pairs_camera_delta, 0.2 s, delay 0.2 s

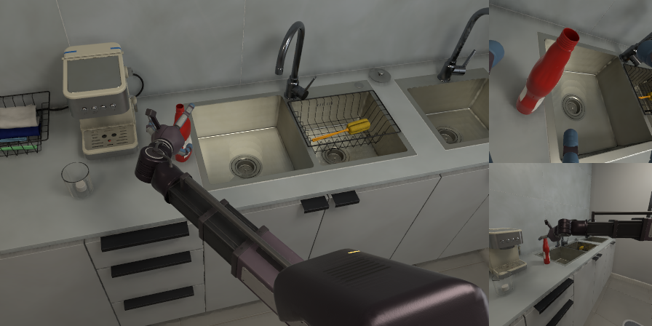R -195 -110 1286, 13 -46 88, 99 15 -6, 130, tips 0 -73 147, 63 36 147, -63 37 146. Camera 1140, 5 -65 -76

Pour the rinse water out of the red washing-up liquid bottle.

position x=-3 y=+31 z=+36 grip=+1 thumb thumb_x=+0 thumb_y=+1 thumb_z=-1 index index_x=+0 index_y=+0 index_z=+0 middle middle_x=+0 middle_y=+0 middle_z=+0
